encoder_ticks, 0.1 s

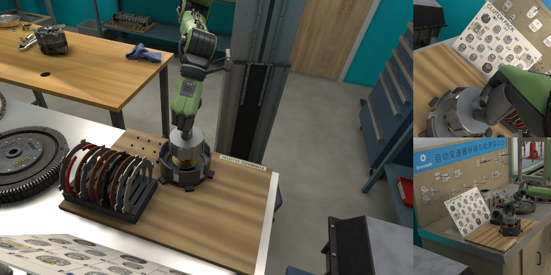R joints -15 17 115 -64 21, 400 -265 166, -1 -7 -100, 98 -21 1, 14, tips 16 26 124, 16 66 125, 7 45 63, -10 43 55. Torso joints 926. Base. Camera 929 -241 617, -75 4 -66, 0 100 7
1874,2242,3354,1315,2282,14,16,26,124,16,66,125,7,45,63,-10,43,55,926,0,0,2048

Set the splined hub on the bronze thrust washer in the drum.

1873,2234,3311,1361,2281,0,20,62,109,21,32,109,7,45,63,-10,42,56,926,0,0,2048
